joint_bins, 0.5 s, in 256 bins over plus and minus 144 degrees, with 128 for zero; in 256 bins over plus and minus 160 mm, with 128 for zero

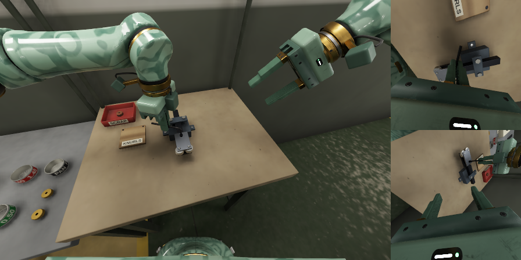R joints 105 59 -71 108 -85 93 25, 473 -169 202, 0 64 -77, 0 77 64, 70. L joints 114 29 -91 109 -114 113 -61, 448 92 99, -2 1 -100, 97 -25 -2, 4. Torso joints 240. Base. Camera 185 1 390, 65 0 -76, 0 -100 0

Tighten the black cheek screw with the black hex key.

128 128 128 128 128 128 128 163 129 125 126 123 129 126 104 0 128 128 128 128
